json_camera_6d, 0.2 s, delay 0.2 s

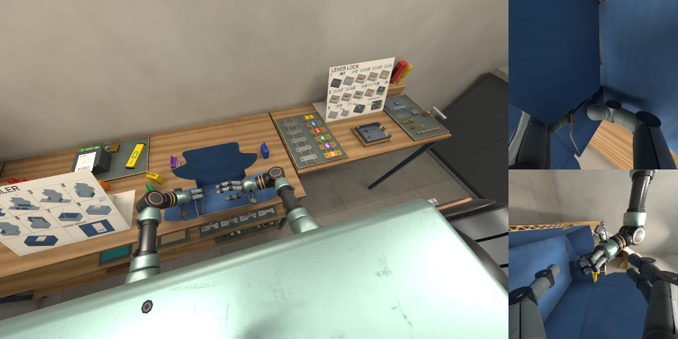R -129 105 717, -95 30 4, -18 -46 -87, 99, tips 0 -59 145, 12 57 147, -12 57 147. L -252 118 801, 48 0 88, -84 30 45, 0, tips 0 2 116, 12 -10 131, -12 -11 129. Base. Camera 771, 0 -52 -86
{"right": {"position": [-0.129, 0.105, 0.717], "rotation": [0.244, 0.832, -0.498, -0.183, -0.465, -0.866], "gripper": 0.099, "thumb": [0.000, -0.059, 0.145], "index": [0.012, 0.057, 0.147], "middle": [-0.012, 0.057, 0.147]}, "left": {"position": [-0.252, 0.118, 0.801], "rotation": [0.264, 0.953, -0.147, -0.839, 0.302, 0.453], "gripper": 0.000, "thumb": [0.000, 0.002, 0.116], "index": [0.012, -0.010, 0.131], "middle": [-0.012, -0.011, 0.129]}, "base": [0.000, 0.000, 0.000]}

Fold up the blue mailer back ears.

{"right": {"position": [-0.134, 0.090, 0.749], "rotation": [0.242, 0.832, -0.500, -0.169, -0.471, -0.866], "gripper": 0.111, "thumb": [0.000, -0.065, 0.145], "index": [0.012, 0.064, 0.147], "middle": [-0.012, 0.064, 0.147]}, "left": {"position": [-0.251, 0.122, 0.804], "rotation": [0.258, 0.953, -0.162, -0.842, 0.304, 0.446], "gripper": 0.000, "thumb": [0.000, 0.005, 0.131], "index": [0.012, 0.009, 0.109], "middle": [-0.012, 0.008, 0.112]}, "base": [0.000, 0.000, 0.000]}
